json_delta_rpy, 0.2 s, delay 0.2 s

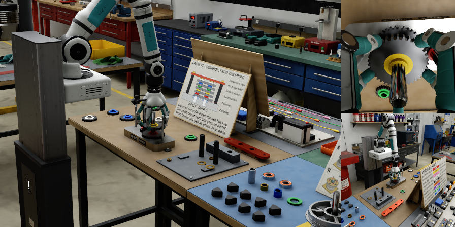R 396 -66 81, -1 0 -100, 84 54 -1, 84, tips 0 -51 146, 49 -16 146, 29 41 146, -29 40 146, -47 -15 146. Base. Camera -803 -1834 817, 56 77 -31, 81 -59 2

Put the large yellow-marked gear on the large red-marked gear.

{"arm": {"position": {"x": -0.4, "y": 0.1, "z": -2.4}, "grip": 0.44}}
